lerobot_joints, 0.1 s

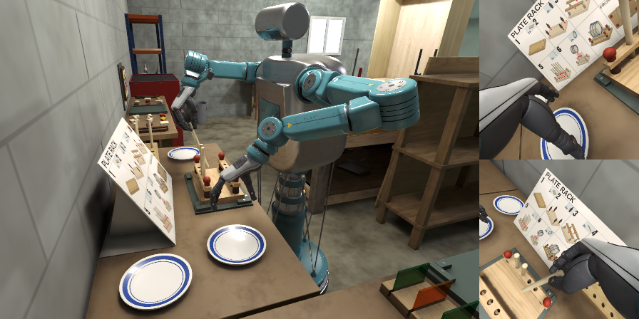R joints 102 10 -83 93 77 -82 75, 467 68 242, -29 11 -95, 94 23 -26, 4, tips 15 35 124, 24 53 125, 7 54 125. L joints 34 94 -48 134 44 -48 61, 401 369 105, 0 0 -100, -100 0 0, 96, tips 15 12 123, 21 -106 124, 4 -106 125. Torso joints 287. Base. Camera 605 1008 516, -30 -87 -39, -95 32 1
{"right_j1.pos": 102.3, "right_j2.pos": 9.7, "right_j3.pos": -82.5, "right_j4.pos": 93.2, "right_j5.pos": 76.6, "right_j6.pos": -82.4, "right_j7.pos": 75.2, "right_grip.pos": 4, "right_thumb_x.pos": 15.0, "right_thumb_y.pos": 35.4, "right_thumb_z.pos": 124.1, "right_index_x.pos": 24.0, "right_index_y.pos": 53.5, "right_index_z.pos": 125.2, "right_middle_x.pos": 6.6, "right_middle_y.pos": 54.5, "right_middle_z.pos": 125.2, "left_j1.pos": 34.1, "left_j2.pos": 94.4, "left_j3.pos": -48.1, "left_j4.pos": 133.8, "left_j5.pos": 43.6, "left_j6.pos": -48.1, "left_j7.pos": 61.0, "left_grip.pos": 100, "left_thumb_x.pos": 15.2, "left_thumb_y.pos": 12.0, "left_thumb_z.pos": 123.1, "left_index_x.pos": 21.2, "left_index_y.pos": -105.7, "left_index_z.pos": 124.2, "left_middle_x.pos": 4.1, "left_middle_y.pos": -106.2, "left_middle_z.pos": 125.3, "t1.pos": 287.1, "forward.pos": 0.0, "left.pos": 0.0, "turn_left.pos": 0.0}

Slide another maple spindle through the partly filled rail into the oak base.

{"right_j1.pos": 102.3, "right_j2.pos": 9.7, "right_j3.pos": -82.5, "right_j4.pos": 93.2, "right_j5.pos": 76.6, "right_j6.pos": -82.4, "right_j7.pos": 75.2, "right_grip.pos": 0, "right_thumb_x.pos": 14.1, "right_thumb_y.pos": 41.6, "right_thumb_z.pos": 122.1, "right_index_x.pos": 23.4, "right_index_y.pos": 50.6, "right_index_z.pos": 124.1, "right_middle_x.pos": 6.6, "right_middle_y.pos": 51.5, "right_middle_z.pos": 123.2, "left_j1.pos": 34.1, "left_j2.pos": 94.4, "left_j3.pos": -48.1, "left_j4.pos": 133.8, "left_j5.pos": 43.6, "left_j6.pos": -48.1, "left_j7.pos": 61.0, "left_grip.pos": 100, "left_thumb_x.pos": 15.2, "left_thumb_y.pos": 12.0, "left_thumb_z.pos": 123.1, "left_index_x.pos": 21.2, "left_index_y.pos": -105.7, "left_index_z.pos": 124.2, "left_middle_x.pos": 4.1, "left_middle_y.pos": -106.2, "left_middle_z.pos": 125.3, "t1.pos": 287.1, "forward.pos": 0.0, "left.pos": 0.1, "turn_left.pos": 0.0}
